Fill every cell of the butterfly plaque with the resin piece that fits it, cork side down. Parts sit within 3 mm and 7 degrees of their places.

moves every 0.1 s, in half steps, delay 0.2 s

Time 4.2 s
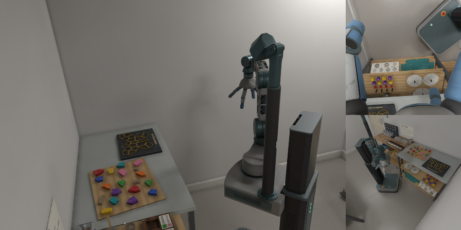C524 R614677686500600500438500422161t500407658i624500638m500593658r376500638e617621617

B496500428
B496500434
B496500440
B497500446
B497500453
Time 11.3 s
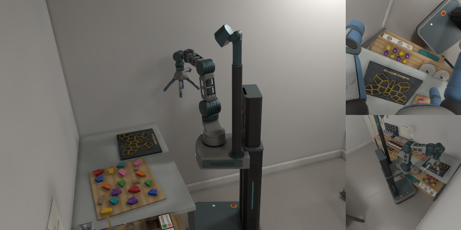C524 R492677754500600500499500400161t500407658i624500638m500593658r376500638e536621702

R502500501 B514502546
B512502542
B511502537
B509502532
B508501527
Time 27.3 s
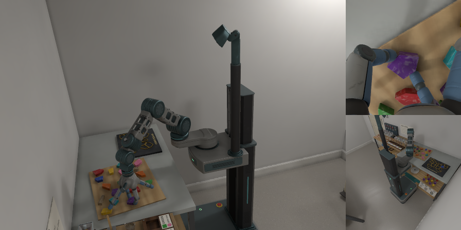C524 R428750555500600500441500581041t500470658i624500639m500530658r376500639e464641601

R497462527i496500503r503500503
R494462556500504500500i495500504r503500503
R488468583500506500500r505500504
R487478603501506498500i496500503r502500501
R483488619500506497500e501476586
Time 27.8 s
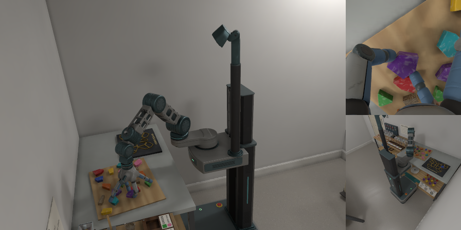C524 R427741565499600500443500582041t500470657i617500644m500530657r382500643e466635610

R483496629498508499500r502500501e500480591
R483500634500508500500e503482588
R484500633501508498500
R484500633501508498500
R481500633500508500500
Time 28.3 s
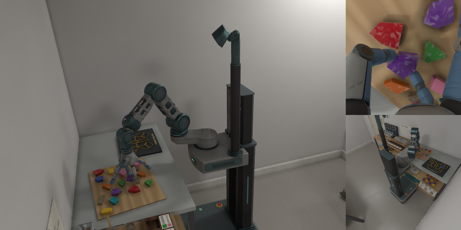C524 R422740599500600500448500585041t500470657i615500646m500530657r385500645e467629633

R484498633502508501500
R483498631503508500500
R483500631501508498500
R483500634501508498500
R483500634500508500500
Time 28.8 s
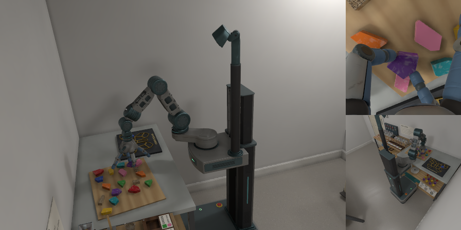C524 R417740634500600500454500589041t500470657i614500646m500530657r385500645e468627652

R483500631500508500500
R483500631502508501500
R483500631502508501500e497512567
R483498634502508501500e494516570
R483500631501508498500
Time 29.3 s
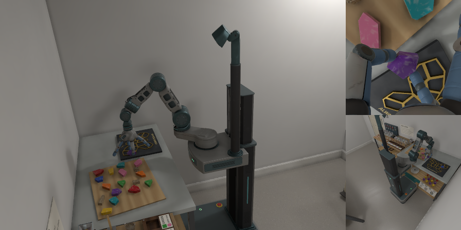C524 R412740669500600500461500592041t500470657i614500646m500530657r385500645e468628670

R483502616500508500500
R488504596500508500500
R492512570
R496520544502502501500
R496518529
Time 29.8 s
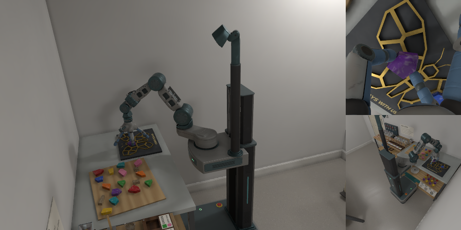C524 R409741697500600499466501594041t500470657i614500646m500530657r385500645e465633684

R498510520502502501500
R498504511
hold
hold
hold
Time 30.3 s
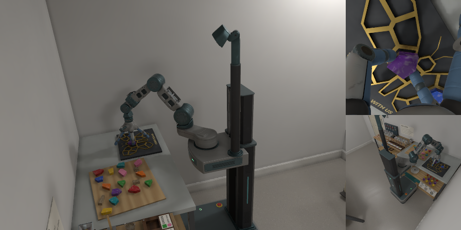C524 R408744702500600500467500595041t500470657i614500646m500530657r385500645e463635686

R501506498
R504514498
R503514500
R500512500
R500510500
R500510500
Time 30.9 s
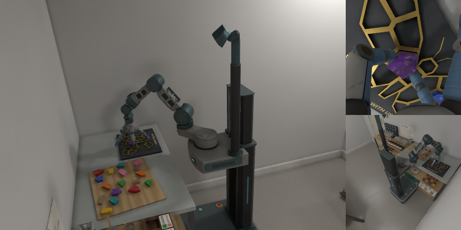C524 R408746702500600500467500595041t500470657i614500646m500530657r385500645e462636687

hold
R500504500
hold
hold
R501498498m500497499
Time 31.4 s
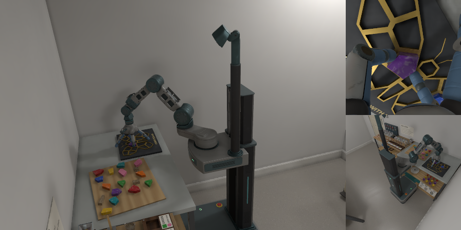C524 R408748702500600500467500595041t500470657i614500646m500530657r385500645e462636687

Rt500501500m500499500
R500496500t500499500m500501500
R500492500t500497500m500503500
R500480500
R501470496i502500499r498500499
R498470475500488500500i505500496r495500496
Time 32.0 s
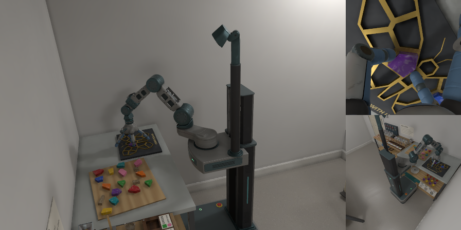C524 R409746702500600500467500595046t500468657i614500646m500533658r385500645e463635687

R495478448500472500500i507500494r493500495
R492486421501458498500i506500495r494500495
R491494404501450498500i505500496r496500496
R492500389498442499500
R491500380498436499500i502500498r499500499
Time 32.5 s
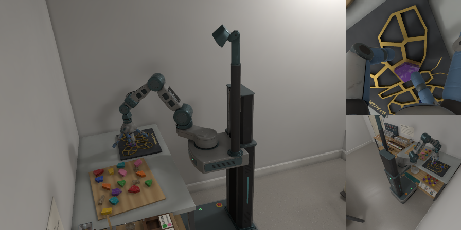C524 R407741684500600501439500579047t500467657i622500640m500533658r377500639e464632678

R491500377500434500500r499500499e492502448
R491500374500436500500
R491500377500436500500
R489500376500436500500
R489500376498436499500
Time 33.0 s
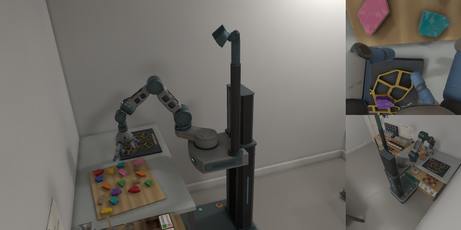C524 R405741654500600501407500536047t500467657i624500638m500533658r376500638e462632663

R491500377498434499500
R489500376499434502500
R489500376499436502500
R491500377500436500500
R491500377500436500500
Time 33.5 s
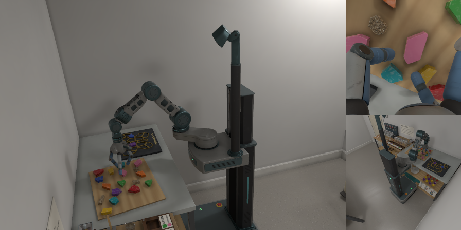C524 R403741621500600500403500477047t500467657i624500638m500533658r376500638e457635646

R489500376500436500500
R489500376499436502500
R491500377499436502500
R491500377500434500500e485544426
R491500377500434500500
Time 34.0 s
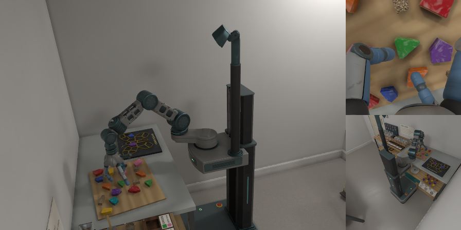C524 R401741589500600500433500426047t500467657i624500638m500533658r376500638e453643626

R491502377499436502500
R489500376499436502500
R490500379500436500500
R492504391500444500500
R493508408499452502500
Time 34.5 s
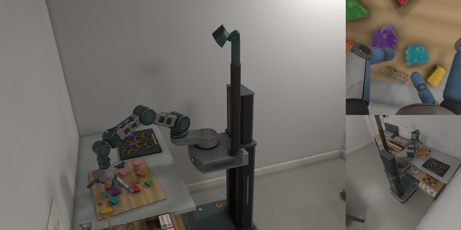C524 R398741556501600501487501401047t500467657i624500638m500533658r376500638e449658603

R493514435499466502500
R495520458499478502500
R495518472499486502500
R497510476499490502500
R499504486499494502500
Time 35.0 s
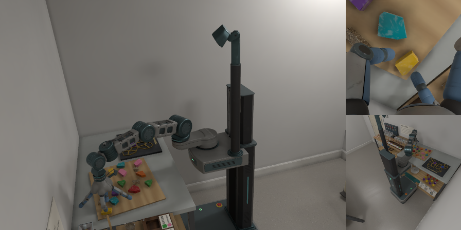C524 R397745540501600501517500401047t500467657i624500638m500533658r376500638e449671589

hold
hold
hold
R500512500500502500500t500505500m500495500
R500522500500504500500
